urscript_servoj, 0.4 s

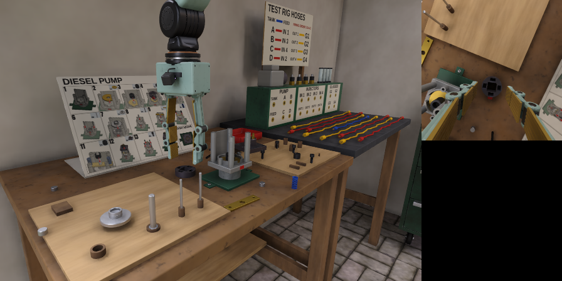R joints -1 33 115 0 33 -105, 710 7 57, -1 0 -100, 96 27 -1, 73. Torso joints 50. Camera 141 435 283, 71 -65 -26, -68 -74 1
servoj([-0.0106, 0.5771, 1.9996, 0.0006, 0.5710, -1.8334])
rq_move(150)
set_torso([0.050])

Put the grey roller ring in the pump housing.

servoj([-0.0104, 0.5792, 2.0047, 0.0007, 0.5579, -1.8322])
